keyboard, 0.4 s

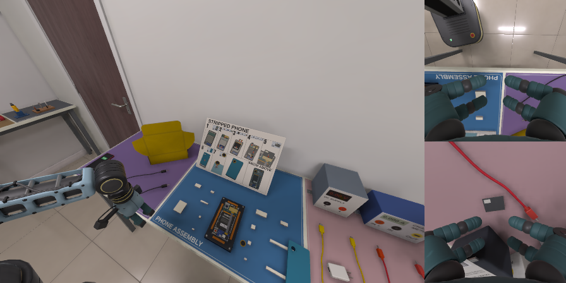R 740 609 53, 19 98 4, -29 2 96, 36, tips 18 -26 111, 19 26 111, -19 26 111, -19 -24 108. L -260 516 237, 1 100 0, -90 0 43, 24, tips 18 20 109, 19 -20 109, -19 -20 109, -19 20 109. Base. Camera 647, 0 61 80, 100 0 0

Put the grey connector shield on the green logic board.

R> a2 f11 q7 j1 x1 ring 0 -1 1
